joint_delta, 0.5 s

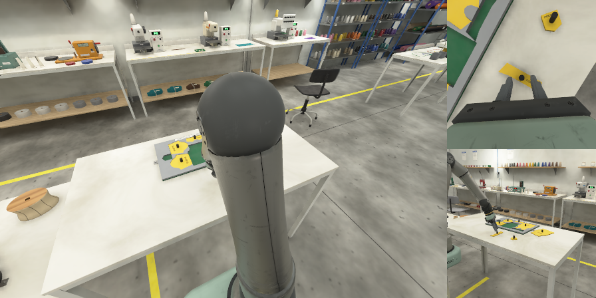R joints -20 13 -26 132 -28 24 76, 442 -93 48, 21 -31 -93, -83 -56 0, 38. Torso joints 472. Base. Camera 8 115 631, 68 -31 -66, -41 -91 0

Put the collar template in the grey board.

R509540497502500456504500
